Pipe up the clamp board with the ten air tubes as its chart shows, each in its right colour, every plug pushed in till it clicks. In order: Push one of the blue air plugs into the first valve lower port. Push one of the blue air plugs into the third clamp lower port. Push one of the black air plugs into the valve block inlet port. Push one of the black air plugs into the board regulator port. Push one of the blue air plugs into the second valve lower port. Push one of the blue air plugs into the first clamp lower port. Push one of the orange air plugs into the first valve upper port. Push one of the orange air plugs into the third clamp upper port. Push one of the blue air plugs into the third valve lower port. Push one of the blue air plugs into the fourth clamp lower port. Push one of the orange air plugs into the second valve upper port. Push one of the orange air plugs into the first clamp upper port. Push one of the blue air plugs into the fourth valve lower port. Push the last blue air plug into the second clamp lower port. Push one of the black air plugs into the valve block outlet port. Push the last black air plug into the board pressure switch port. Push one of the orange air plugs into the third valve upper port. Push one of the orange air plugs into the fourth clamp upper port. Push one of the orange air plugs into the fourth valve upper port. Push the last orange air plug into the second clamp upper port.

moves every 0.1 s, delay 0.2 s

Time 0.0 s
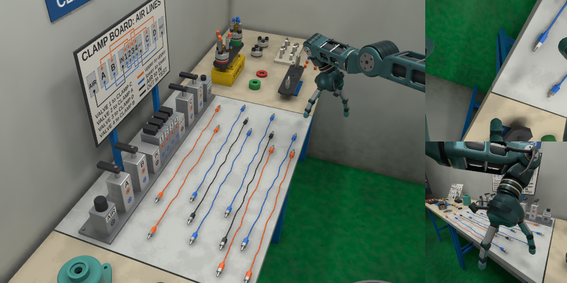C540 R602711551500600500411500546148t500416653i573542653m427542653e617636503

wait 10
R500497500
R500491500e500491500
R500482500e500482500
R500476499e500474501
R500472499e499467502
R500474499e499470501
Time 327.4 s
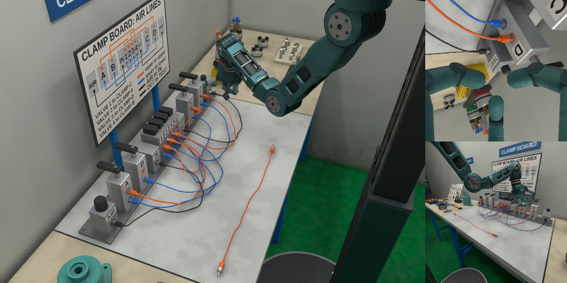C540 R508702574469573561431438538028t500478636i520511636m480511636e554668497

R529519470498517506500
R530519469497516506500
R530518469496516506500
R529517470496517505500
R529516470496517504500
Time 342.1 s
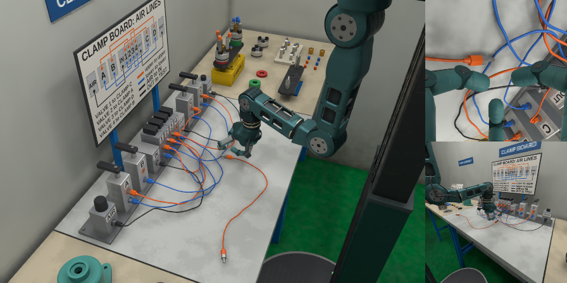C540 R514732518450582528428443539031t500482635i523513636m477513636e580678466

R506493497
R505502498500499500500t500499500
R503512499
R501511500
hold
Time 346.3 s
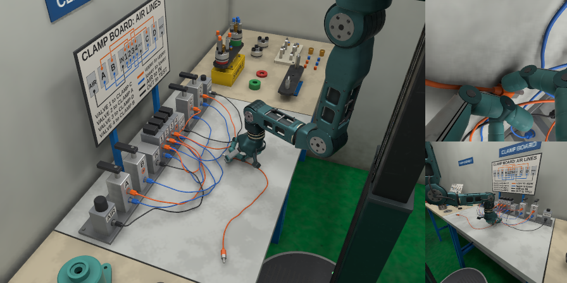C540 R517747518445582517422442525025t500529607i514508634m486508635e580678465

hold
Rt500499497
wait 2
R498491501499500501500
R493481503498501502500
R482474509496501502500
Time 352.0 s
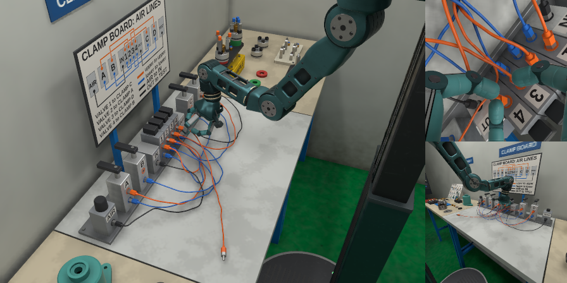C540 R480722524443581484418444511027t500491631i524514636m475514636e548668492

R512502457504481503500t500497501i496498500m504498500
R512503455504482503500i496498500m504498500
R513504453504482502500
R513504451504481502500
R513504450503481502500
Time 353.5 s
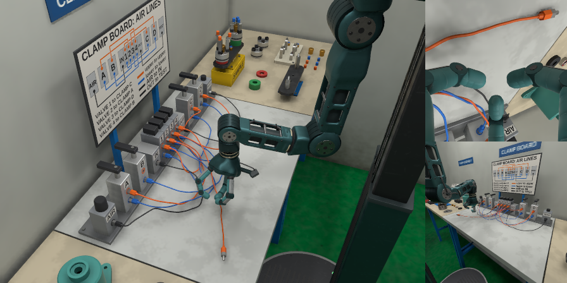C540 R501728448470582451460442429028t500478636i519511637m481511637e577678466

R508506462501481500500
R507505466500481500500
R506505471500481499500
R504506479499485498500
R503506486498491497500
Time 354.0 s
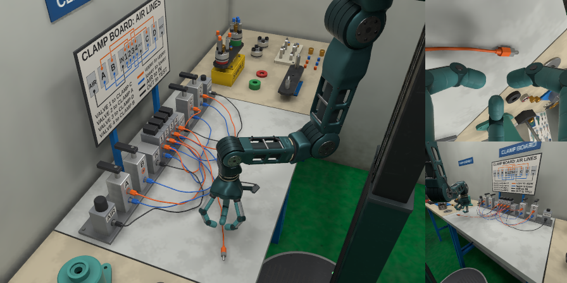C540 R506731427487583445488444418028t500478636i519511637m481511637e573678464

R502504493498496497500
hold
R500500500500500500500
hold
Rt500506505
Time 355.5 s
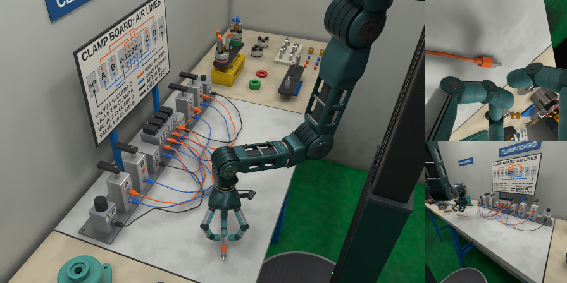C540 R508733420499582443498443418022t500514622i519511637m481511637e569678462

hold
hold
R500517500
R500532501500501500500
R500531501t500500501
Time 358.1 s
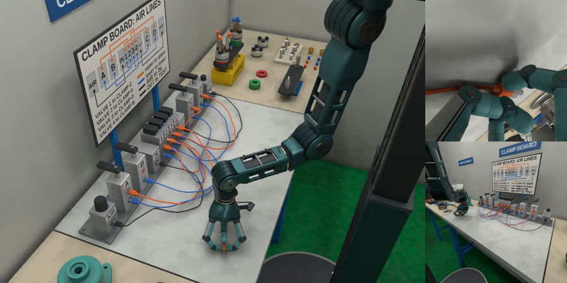C540 R508746420499582443498443418024t500529605i514508636m487507636e569678462

R497485502501505499500
R494482505501510499500
R493483509502515498500
R491485512502518498500
R487487514502519499500
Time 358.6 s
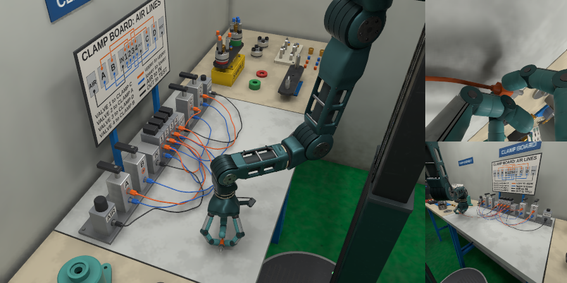C540 R506741422494583444488444418024t500529605i514508636m487507636e569678462

R485489516501519499500
R484489517501519499500
R483489518501519499500
R482490519502519499500
R480491520502519499500
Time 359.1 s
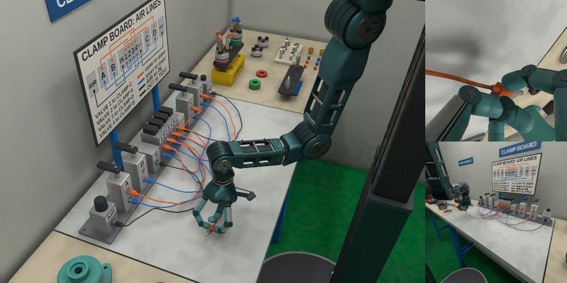C540 R498734430477585452459447426024t500529605i514508636m487507636e568677462

R479492521501519500500
R479493522501519500500
R479493522501519501500
R479494522501519501500
R478495522500519501500
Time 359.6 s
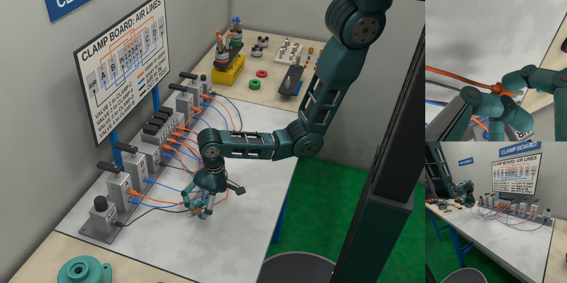C540 R487730441463586464435449443024t500529605i514508636m487507636e563677463

R478495522500519501500
R478495522500519501500
R478495522500519501500
R478495522499519500500
R479496521499519500500
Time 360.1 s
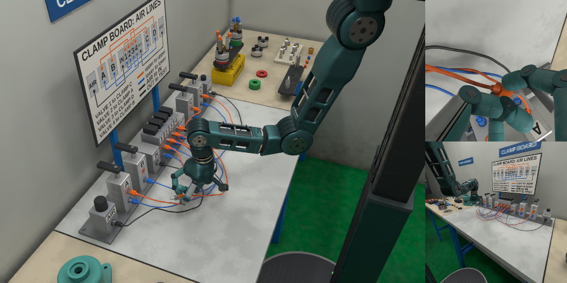C540 R475727454452585480421447469024t500529605i514508636m487507636e556675464

R480496520500519499500
R481496519500518499500
R482495518499519498500
R484496517499519497500
R485496516500518497500
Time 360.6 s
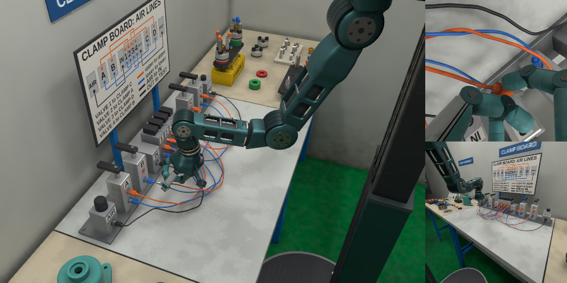C540 R464725465448586496414448498024t500529605i514508636m487507636e546671466

R487498514500518496500
R489499511500518495500
R492501508500515496500
R494502506501511497500
R495506504500506497500
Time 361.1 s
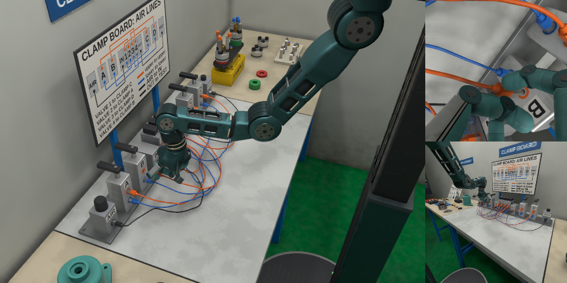C540 R457724473456589512415455528024t500529605i514508636m487507636e535666468

R496507502500502498500
R498505501
hold
R500500500
hold
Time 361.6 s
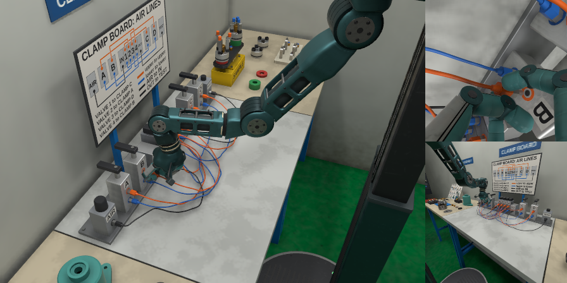C540 R455726475460590516416457534024t500529605i514508636m487507636e529662468

R500500500500499499500
R498499501499498497500
R496498503498496495500
R495499504498497496500
R494499503499499498500
R493499503
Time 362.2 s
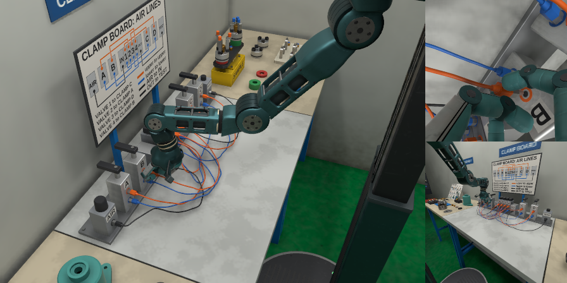C540 R455726475464592513413462531024t500529605i514508636m487507636e526660469

R493499503
R492499503
R491499503
R488499504
R488499505
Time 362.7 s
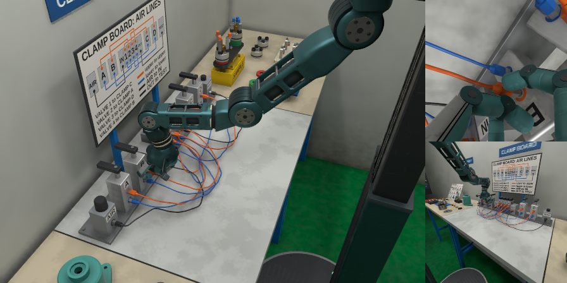C540 R451726477465593512412463531024t500529605i514508636m487507636e521655470

R486498505
R486498505
R488498504
R490498504t500500501
R494498502t500500498
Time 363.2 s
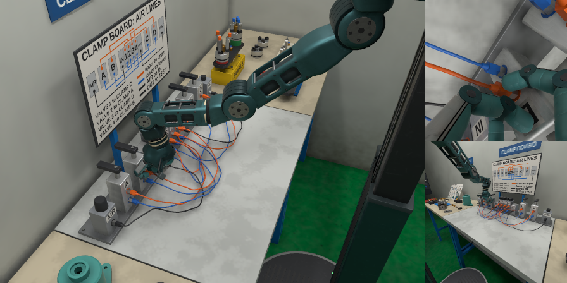C540 R449726477466593512412464531024t500529605i514508636m487507636e516650471

R499498500
R501499499
R503499498
hold
R503499499
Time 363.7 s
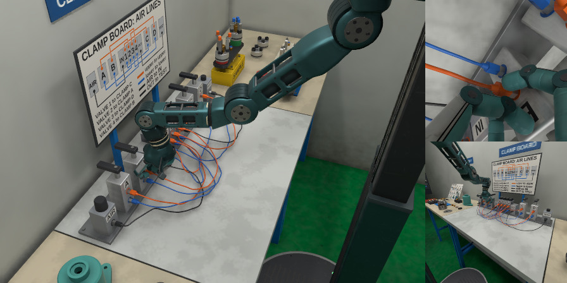C540 R449726477465593512413463531024t500529603i514508636m487507636e519653471

hold
hold
R504498499t500500502i492496495m508495494
R505495498500500501500t500500501i497498498m503498498
R509490497501500504500t500499500i501500500m499500500
R513485495501501507500t500499500
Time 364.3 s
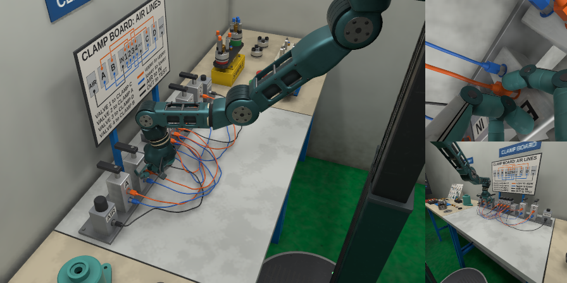C540 R450726477465593512413463531024t500529605i514508637m487508637e520654471

R517483495502501512500t500498501i501500498m499501498
R521486494502502515500t500477519i506503499m494504499
R529486494503502516500t500466524i511506500m489506500
R536484494503502515500t500459524i514508504m486508503
R542483494503502514500t500466516i515508511m484509511
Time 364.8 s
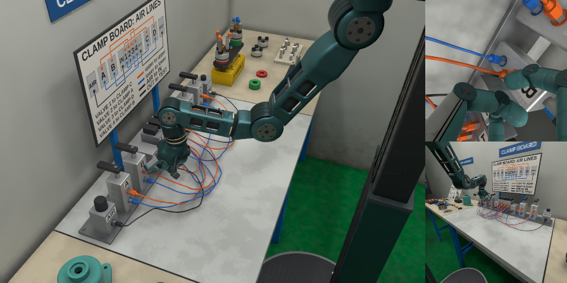C540 R458718475449584516422446532021t500517615i518510636m483510636e536666468

R545481494503501512500t500471513i516509515m485509515
R546480494502501510500t500477512i510506512m490506512
R544481494502501508500t500485508i504502505m496502504
R536483496502501507500t500492504i498499499m501499498
R528486498502501505500i497498496m503498496
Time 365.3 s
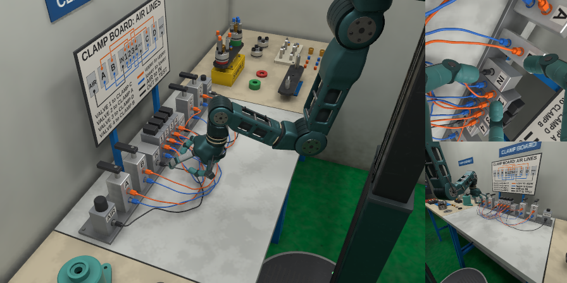C540 R479708472432570520436429531064t500467642i539522652m462522651e567677466

R519490499501500503500i496498495m504498495
R512493499501500502500i497498495m503499496
R506496499i498499496
hold
hold
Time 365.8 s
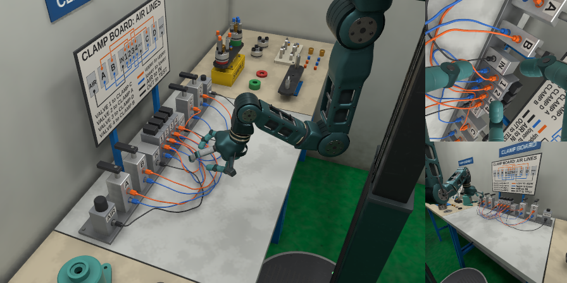C540 R491702471427565523442424529060t500462645i533519646m467519645e582678466

hold
hold
hold
hold
hold
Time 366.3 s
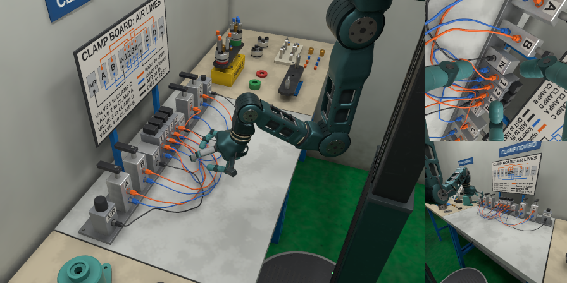C540 R491702470427565523442424529060t500462644i533519644m467519645e583678466

hold
hold
hold
hold
hold
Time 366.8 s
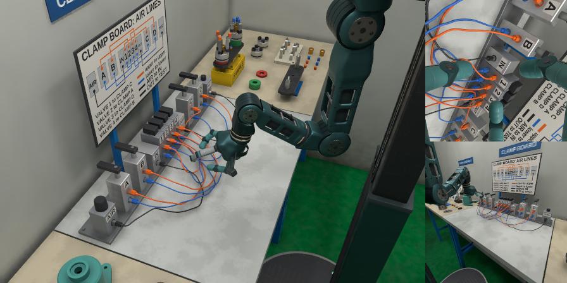C540 R491702470427565523442424529060t500462644i533519644m467519645e583678466

done
